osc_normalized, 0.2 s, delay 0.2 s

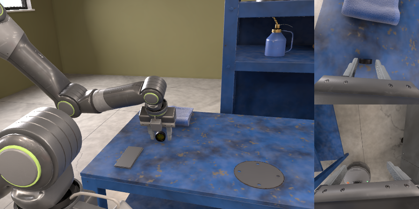R 641 -235 114, 0 0 -100, 0 -100 0, 110. L 579 380 25, -5 41 -91, 99 11 0, 48. Camera 830 -433 453, -29 89 -35, 96 29 -4

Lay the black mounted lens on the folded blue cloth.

[0.000, -0.003, 0.000, 0.000, 0.000, 0.000, -1.00, 0.003, -0.008, -0.012, 0.195, 0.026, 0.001, 0.13]
